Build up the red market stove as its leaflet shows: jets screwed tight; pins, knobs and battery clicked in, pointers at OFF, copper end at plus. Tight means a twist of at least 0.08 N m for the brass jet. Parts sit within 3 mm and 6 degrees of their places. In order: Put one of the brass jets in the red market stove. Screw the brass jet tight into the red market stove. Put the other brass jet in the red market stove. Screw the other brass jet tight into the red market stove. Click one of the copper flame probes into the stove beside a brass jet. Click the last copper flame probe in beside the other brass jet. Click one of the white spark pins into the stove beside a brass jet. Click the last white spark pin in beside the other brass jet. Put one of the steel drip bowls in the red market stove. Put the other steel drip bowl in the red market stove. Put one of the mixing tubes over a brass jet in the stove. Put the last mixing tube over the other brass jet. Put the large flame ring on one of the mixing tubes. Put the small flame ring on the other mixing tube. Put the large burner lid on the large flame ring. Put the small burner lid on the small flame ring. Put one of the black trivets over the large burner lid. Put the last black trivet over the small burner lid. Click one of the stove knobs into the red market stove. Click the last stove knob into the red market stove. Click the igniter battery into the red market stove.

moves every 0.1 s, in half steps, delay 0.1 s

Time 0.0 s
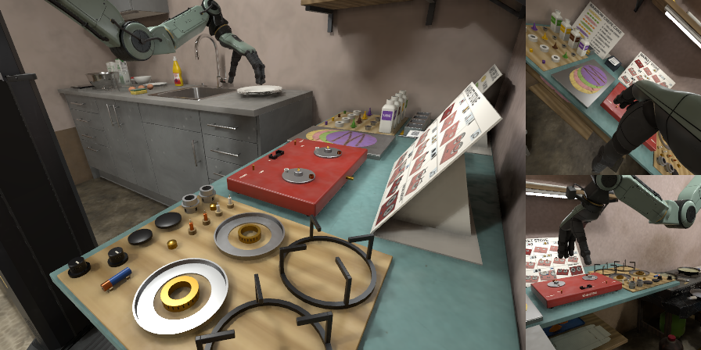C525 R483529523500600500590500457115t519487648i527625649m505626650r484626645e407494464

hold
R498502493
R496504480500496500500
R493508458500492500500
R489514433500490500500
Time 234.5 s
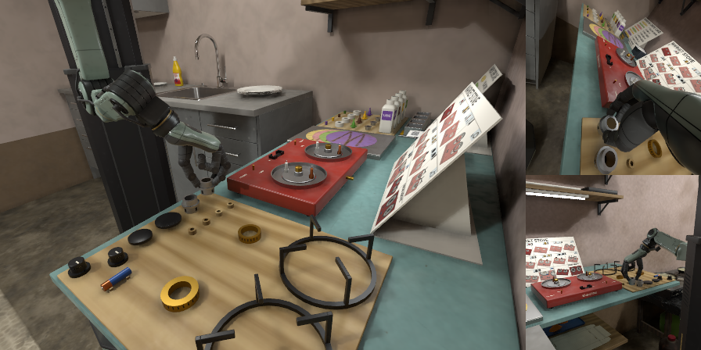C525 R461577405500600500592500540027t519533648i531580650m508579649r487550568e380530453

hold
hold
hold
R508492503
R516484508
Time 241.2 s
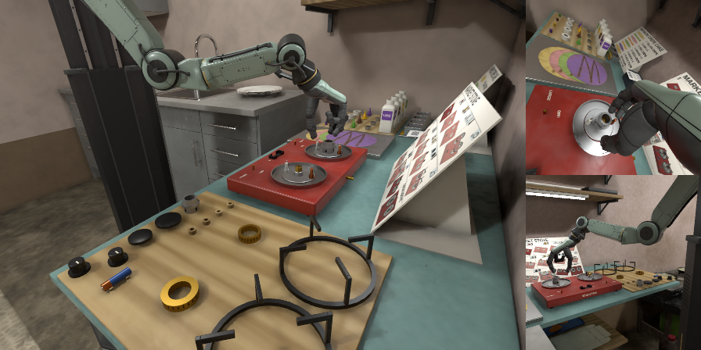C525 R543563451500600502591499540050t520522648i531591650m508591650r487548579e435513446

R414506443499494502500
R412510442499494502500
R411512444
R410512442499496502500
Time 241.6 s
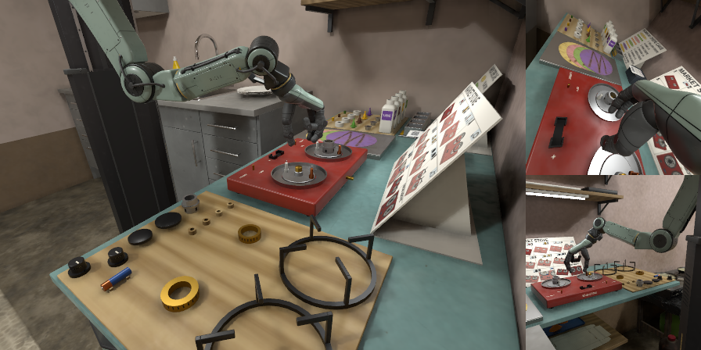C525 R525564439501600501590499544050t520522648i531591650m508591650r487548579e420521443

R410512442499494502500
R412512442499494502500
R414512443499494502500
R414514443499494502500
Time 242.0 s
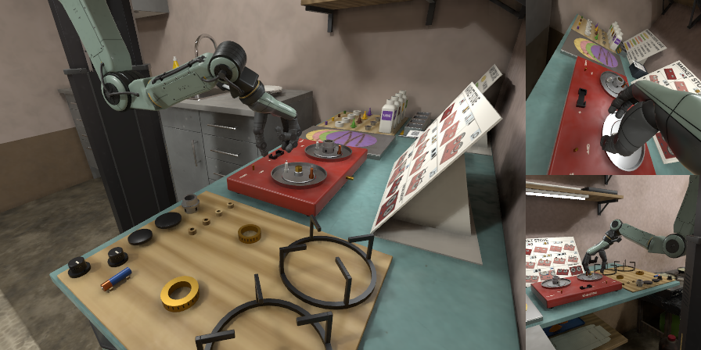C525 R505566426501600501588499547050t520522648i531591650m508591650r487548579e406525443

R411516444499494502500
R411516444499494502500
R412516442499494504500
R412516442499494504500
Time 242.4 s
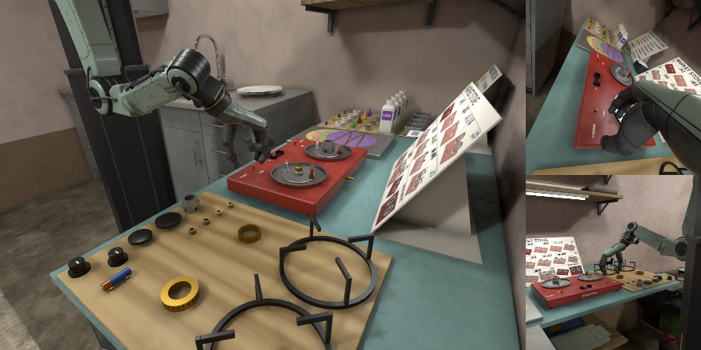C525 R486569414501600501586499551050t520522648i531591650m508591650r487548579e395528443

R414516443
R411518444499496502500
R413516445499494502500
R422514450499494502500
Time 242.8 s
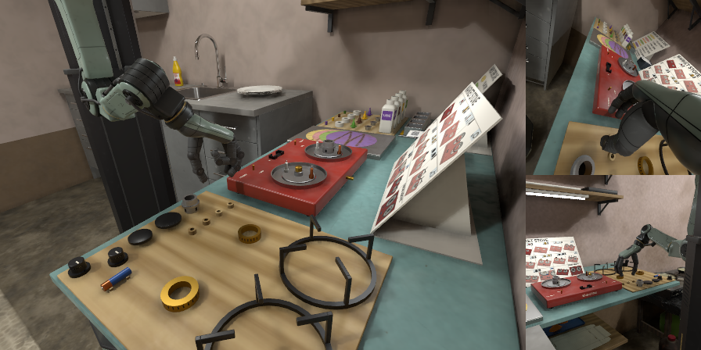C525 R467572402501600500584499554050t520522648i531591650m508591650r487548579e388529445

R435512457
R452510469499498504500
R471506480499498504500
R486504491
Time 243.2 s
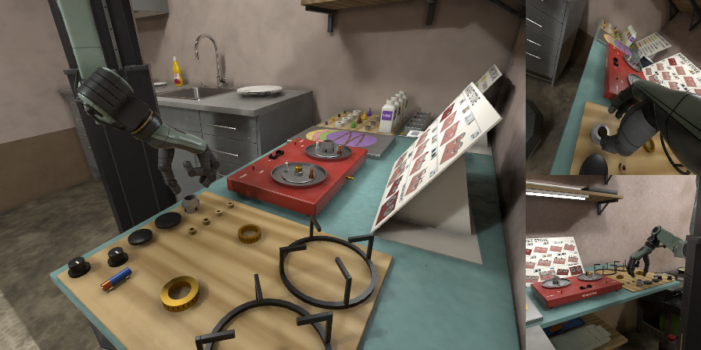C525 R454575394501600500583499556050t520522648i531591650m508591650r487548579e386529444

hold
R500500500
hold
hold
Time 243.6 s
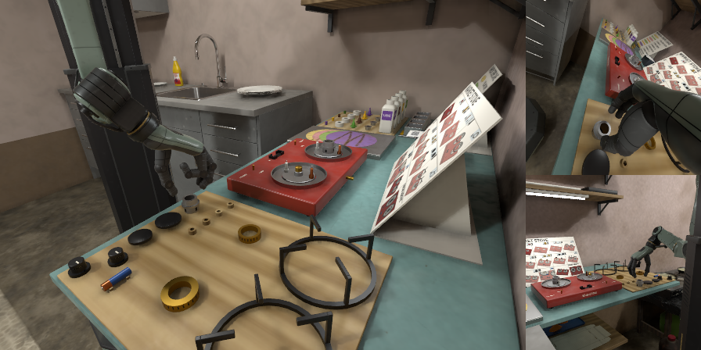C525 R453575393500600500582500557050t520522648i531591650m508591650r487548579e386529444

hold
R500510500
R500522500500498500500
R500532500
R502534501
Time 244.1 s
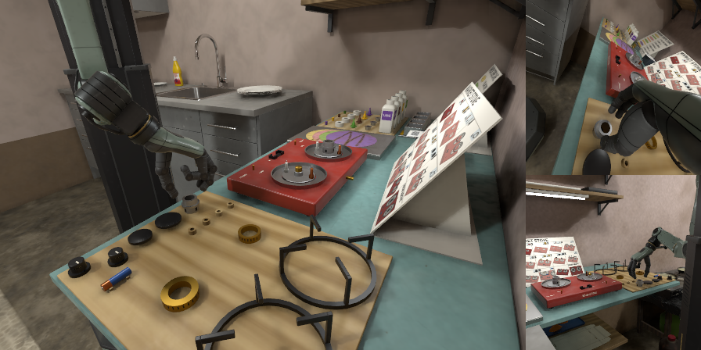C525 R453577393500600500582500557050t520522648i531591650m508591650r487548579e386529444

R500524500
R500512500
R500506500
hold
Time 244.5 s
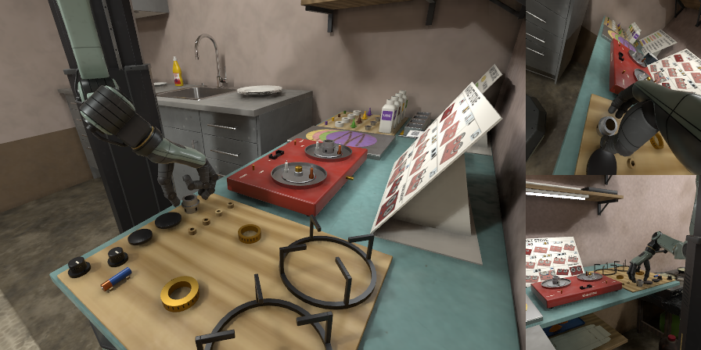C525 R453583393500600500582500557050t520522648i531591650m508591650r487548579e386529444

hold
Rt500502500i500498499m500499500
Rt500505500i500494499m500495500
Rt500509500i500491500m500492500
Rt500511500i500489500m500489500
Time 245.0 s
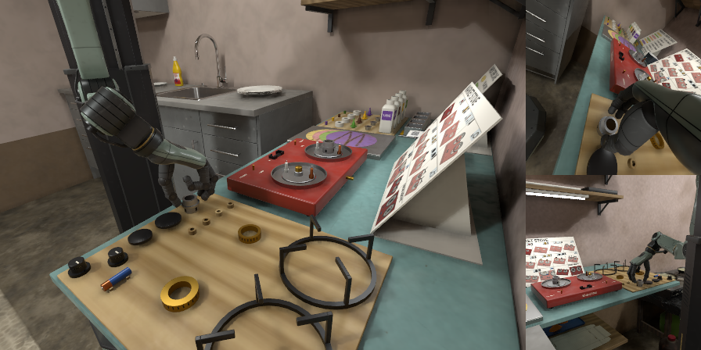C525 R453583393500600500582500557044t520525648i531587649m508588650r487548579e386529444

Rt500510500i500490500m500489500
Rt500509500i500490500m500489500
Rt500500499i500499500m500501500
Rt501506498i499497498m500500498r500500498
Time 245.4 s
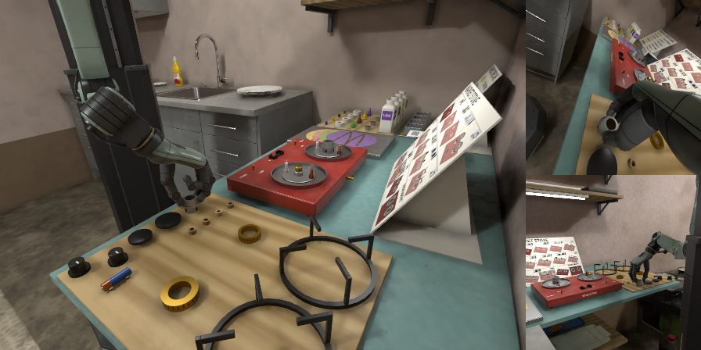C525 R453583393500600500582500557028t519531649i531579651m508578651r487548579e386529444

Rt502513496i499496497m500498497r500500496
Rt501512497i499495498
Rt501512498i499493499m500495499r500500496
Rt501508498i499494499m500496499r500500497
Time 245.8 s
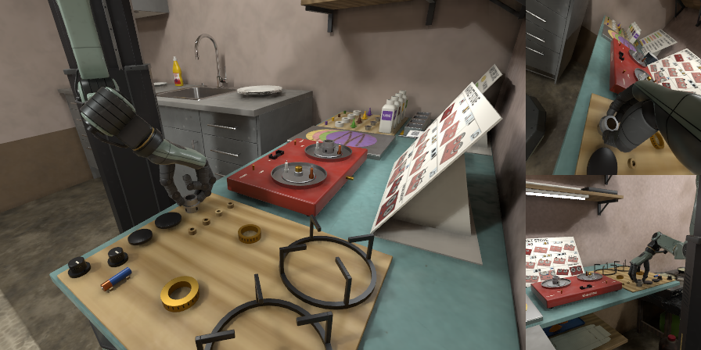C525 R453583393500600500582500557028t520533648i531580649m508579649r487548576e386529444

Rt501508499r500500497
Rr500501497
Rr500501497
hold
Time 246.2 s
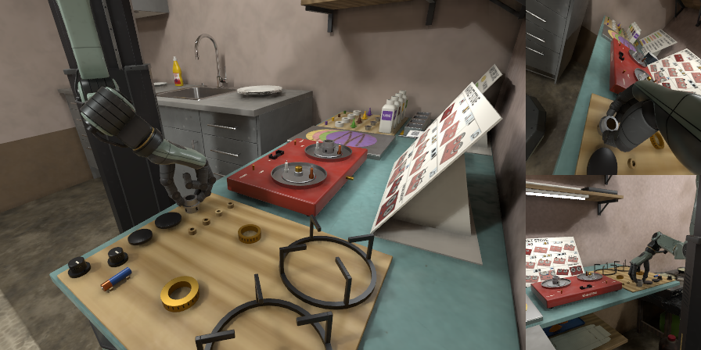C525 R453583393500600500582500557028t520532648i531580650m508579649r487549572e386529444

R500494500m500497499r500501497
R500488500
R500480500
R500474500r500502499
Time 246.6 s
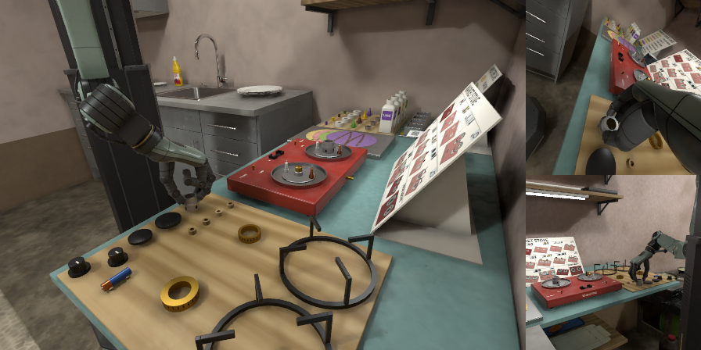C525 R453582393500600500582500557028t520532648i531580650m508579649r487550569e386529444

R500476500
R500482500
R500490500
hold
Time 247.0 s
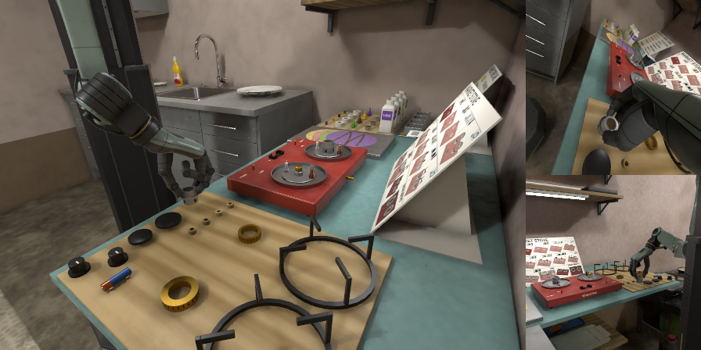C525 R453576393500600500582500557028t520532648i531580650m508579649r487552568e386529444

hold
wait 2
R508496503
R519494506500498500500
R537488510500496500500
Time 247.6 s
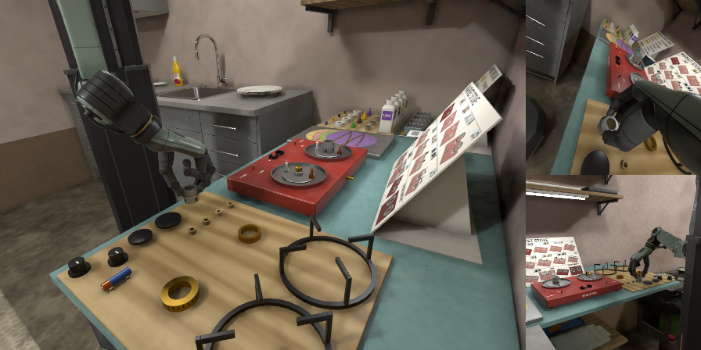C525 R454576394500600500582500557028t520532649i531580650m508579649r487552568e386529443

R554484516500494500500
R573476523500490500500
R586472527500490500500t501510498i499494499
R592472527500490500500t501512497i499493498m500496499
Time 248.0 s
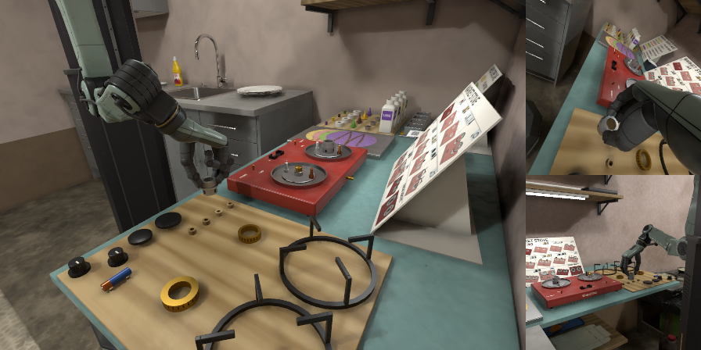C525 R468572398499600500578501562028t520532649i531580650m508579649r487552568e391528440

R592472527501488498500t501513497i499492498
R592470527503488499500m500495499
R593470530502490501500
R593470530500490500500t501513496
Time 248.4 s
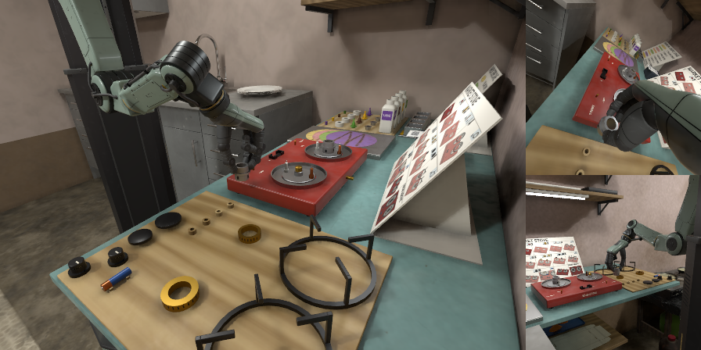C525 R488566404498600500573501569027t520532648i531579650m508579650r487552568e403524433

R593470530501488498500
R594470528501488498500
R590474527501490498500
R578482525501490498500
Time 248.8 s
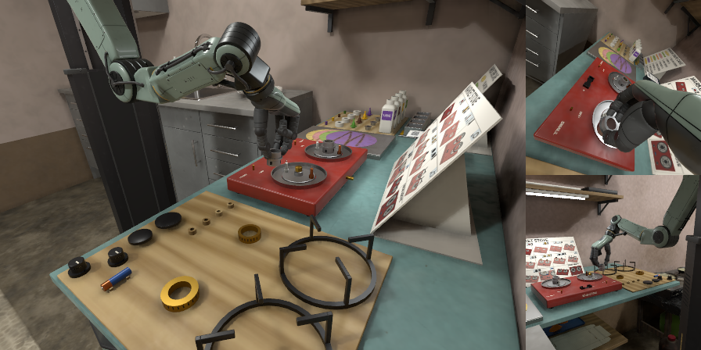C525 R509560410497600500566502575027t520533648i531579650m508579650r487552568e420518429

R565490520501492498500
R546506514501496498500
R527524507501498498500
R512528502
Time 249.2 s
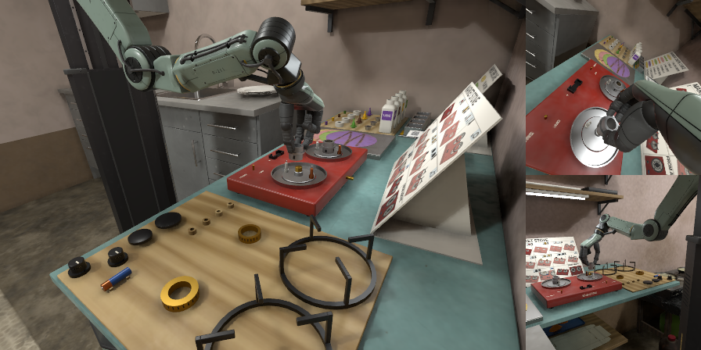C525 R522560414497600500562502578027t520533648i531579650m508579650r487552568e432511427

R504522501
R500512500498500499500
Rt501508499i499494499m500497499r500500499
hold
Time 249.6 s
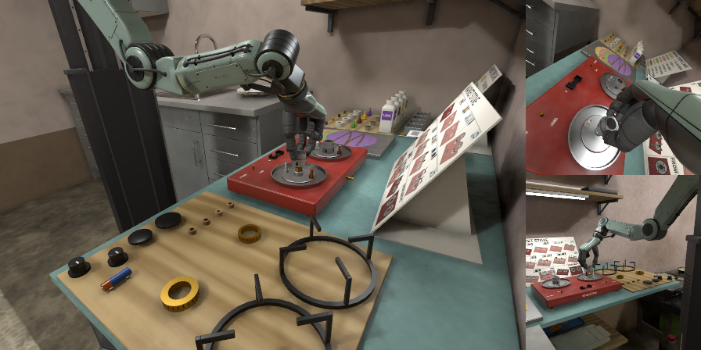C525 R523564415497600500562502578027t520533648i531579650m508579650r487552568e433510427

hold
Rt501509498
hold
hold
R497506501501500496500
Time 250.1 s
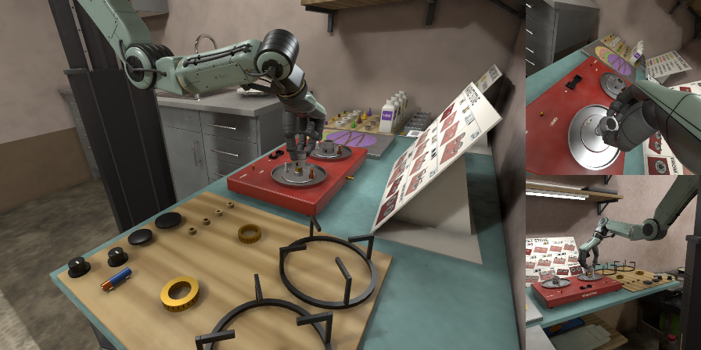C525 R523564414498600500562502578028t520532648i531579650m508579650r487552567e433510427

R497512501502500494500
R497516501
R500516500
R500516500
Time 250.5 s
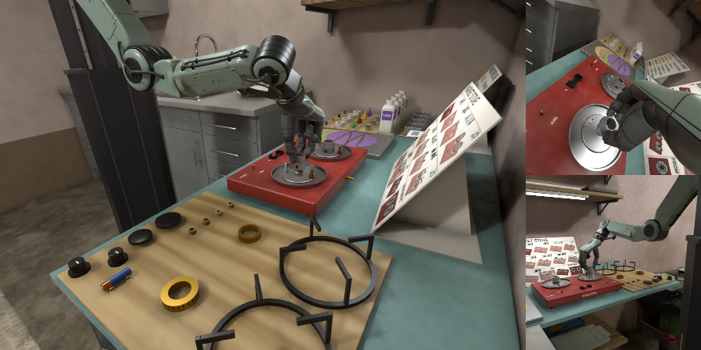C525 R522566415500600500562500578028t520532648i531579650m508579650r487552567e431511427

R500516500
R500516500
R500514500
R498508499
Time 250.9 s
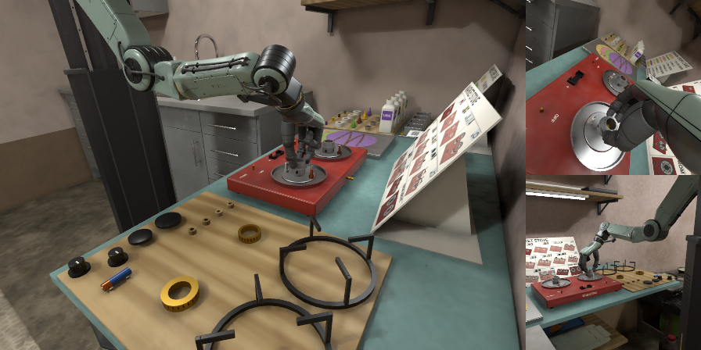C525 R522570415500600500562500578028t520532648i531579650m508579650r487552567e431511427

hold
R500500500
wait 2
Rt501505499i499497499m500499499
Rt501500500i500499500m500499500
